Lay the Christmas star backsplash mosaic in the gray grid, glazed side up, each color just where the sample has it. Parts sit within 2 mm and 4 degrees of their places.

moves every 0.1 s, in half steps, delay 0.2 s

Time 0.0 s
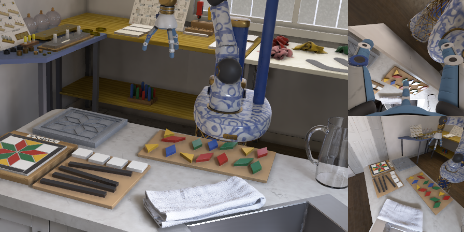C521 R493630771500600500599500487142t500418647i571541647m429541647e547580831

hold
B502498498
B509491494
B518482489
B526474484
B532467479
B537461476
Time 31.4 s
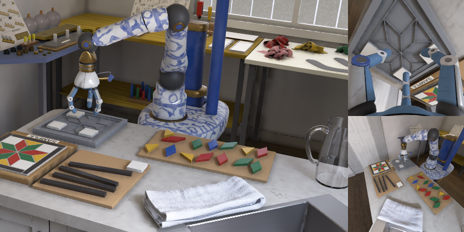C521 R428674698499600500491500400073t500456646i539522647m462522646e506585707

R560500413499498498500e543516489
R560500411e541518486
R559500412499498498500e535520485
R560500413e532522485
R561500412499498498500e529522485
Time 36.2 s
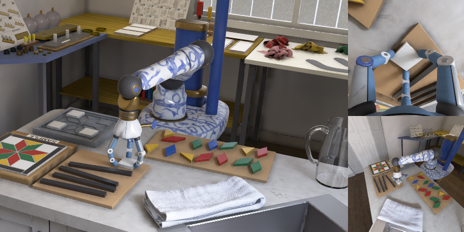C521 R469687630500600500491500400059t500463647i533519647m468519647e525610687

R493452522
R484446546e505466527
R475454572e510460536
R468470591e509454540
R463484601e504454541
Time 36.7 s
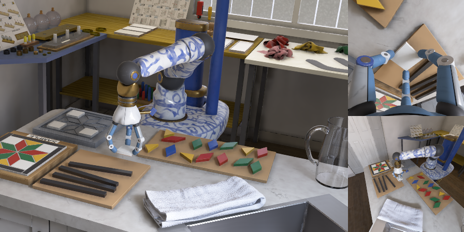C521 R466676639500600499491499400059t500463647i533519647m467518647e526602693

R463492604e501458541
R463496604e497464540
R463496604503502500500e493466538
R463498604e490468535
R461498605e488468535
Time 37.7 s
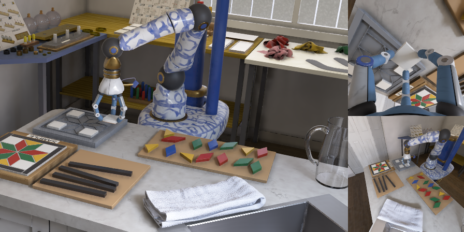C521 R447675699501600499489499401059t500463647i533519647m468518647e521582715

R467522590
R479530558
R491534526
R497522508
hold
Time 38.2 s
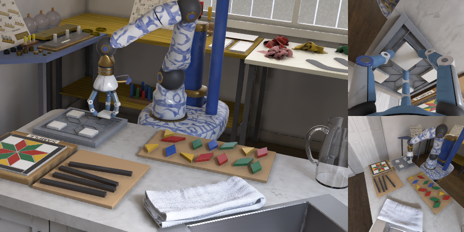C521 R441681715500600499489499401059t500463647i533519647m467518647e511578719

hold
hold
R499508498
R499516498
R499518498500502500500
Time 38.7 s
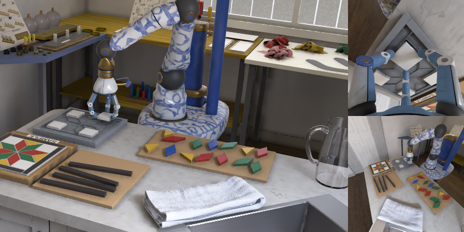C521 R441683715500600500489500401059t500463647i533519647m467518647e511578718

R500518500
hold
R500502500t500505499i494497499m506496499
Rt500502500i498499500m502499500
Rt500499500i501500500m499500500
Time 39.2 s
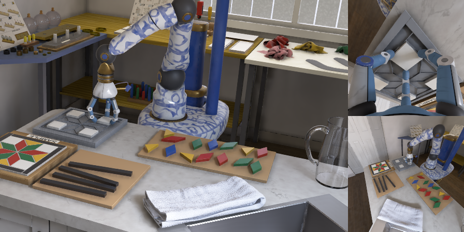C521 R441687715500600500488500401059t500463647i533519647m467518647e509579717

Rt500499500i501501500m499501500
R500500500t500498500i501501500m498501500
Rt500498500i502502500m498501500
Rt500496500i503502500m496502500
hold
hold
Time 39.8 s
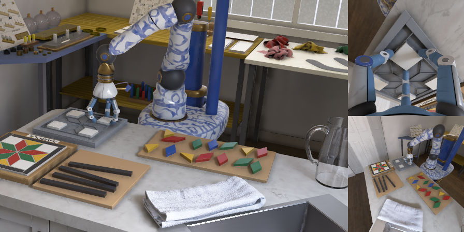C521 R441687715500600500488500401064t500460647i535520647m465520647e509579717

Rm499501500
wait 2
R500484500
R499466496t500503500i497499500m503499500
R502454475500494500500t500509500i492496500m508496500e528504499
R505452448502488499500t500513500i489494500m511494500e532506494
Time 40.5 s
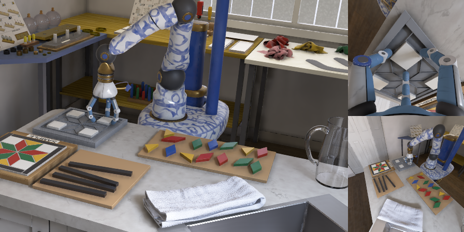C521 R441684715500600500488500401070t500458647i537521647m463521647e510578719

R510462423502480499500t500513500i489493500m511494500e519508491
R511478406500472500500t500503499i496497499m504498499e508508485
R510488396500468500500t500507498i491495497m509495497e502512477
R510494396499468498500t500501500i499500500m501499500e496516471
R512496394497468500500t500505499i495498499m504497499e494520468
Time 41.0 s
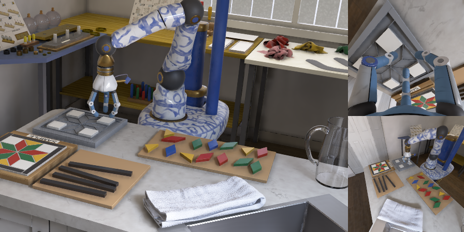C521 R443675696500600501506501400044t500471646i526515647m474515646e515581714

R512498394497468500500t500499501i501500501m499500501e493522464
R512500394497468500500t500501500i498498500m502499500e490526458
R510502396497468500500t500499501i501500501m500501501e487528458
R510502396497468500500e485532458
R511502397497468500500e483536456
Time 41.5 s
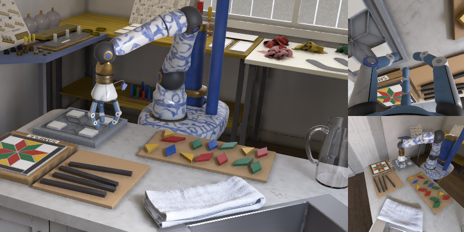C521 R445674667500600501536501407036t500474646i522513646m477513646e513588703

R512502394497468500500e479540455
R512502394497468500500e473544454
R510506396497468500500e469550452
R510510396497468500500e465554454
R510516401497474500500e461558455
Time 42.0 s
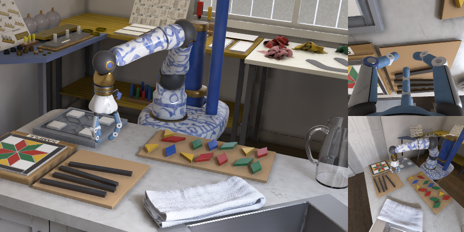C521 R448674638499600501562501421037t500473647i523513647m477514647e507600691

R507524414497480500500e460558460
R504532444e472546471
R500534473e490526485
R501520492e498510494
R499506498499500498500e500502500
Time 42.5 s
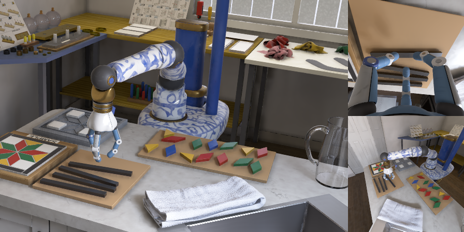C521 R450680617499600501575501434037t500473647i523513647m477514647e499614682

hold
hold
hold
hold
R498508504
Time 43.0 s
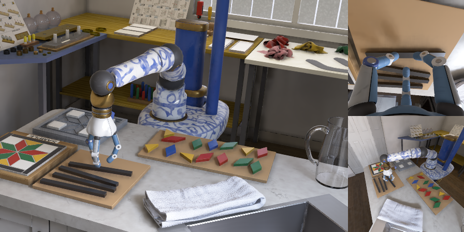C521 R450681616500600500575500434037t500473647i523513647m477514647e499614682

R499516508
R499518508
R500518506
R500518503498500501500
R501518502
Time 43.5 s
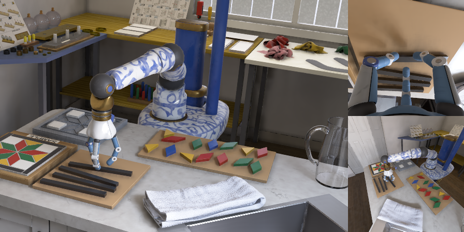C521 R450686618500600500575500434037t500473647i523513647m477514647e500614682

R501510502
hold
hold
Rt500503500i497499500m502498500
Rt500509500i495498500m507495500
Rt500505500m509494500
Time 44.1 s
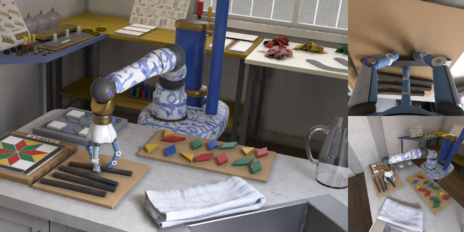C521 R450688618499600499575500434035t500475647i522513647m478513647e501614682

Rt500506500i495497500m505497500
Rt500502500i495497500m501500500
Rt500502499i498499499m503498499
Rt500505497i495497497m508495496
Ri495498497m509494496
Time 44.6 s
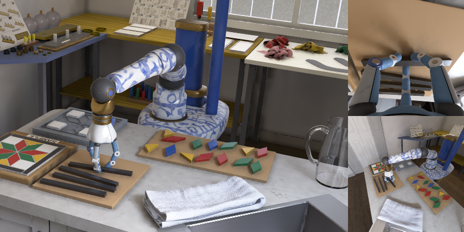C521 R450688618499600499575500434025t500480647i518510647m482510647e501614682

Rt500505498i494498497
hold
hold
R500488500
R500476500
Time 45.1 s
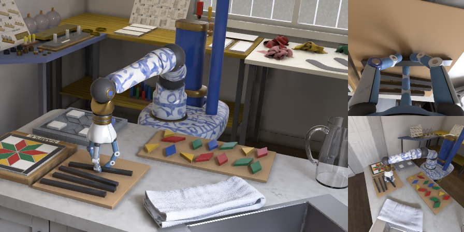C521 R450688618499600499575500434022t500481646i517509646m483510647e501614682

R498470501
R500472500
R500482500
R500494500i495500499
hold
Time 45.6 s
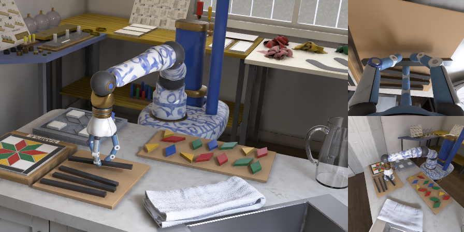C521 R450682618499600499575500434022t500481646i517509646m483510647e500612683

hold
hold
hold
R500484500
R497468505
R481466530
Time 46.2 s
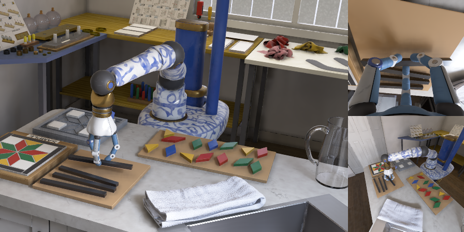C521 R450682618499600499575500434023t500481646i517510646m483510647e500611683

R465470557500502500500e506464522
R454478575497506500500e505458527
R447486583497506500500e501456531
R443492587498506501500
R444496588498508501500
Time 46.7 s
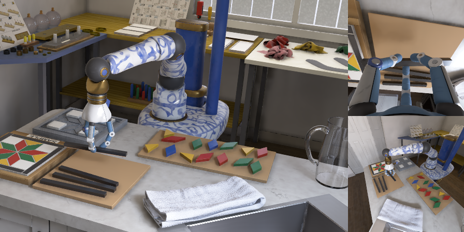C521 R442674631499600498573499432023t500481646i517510646m483510647e500601690

R444498588498508501500
R444498588498508501500e485476526
R444498585498508501500
R446500584498508501500
R444504588498508501500
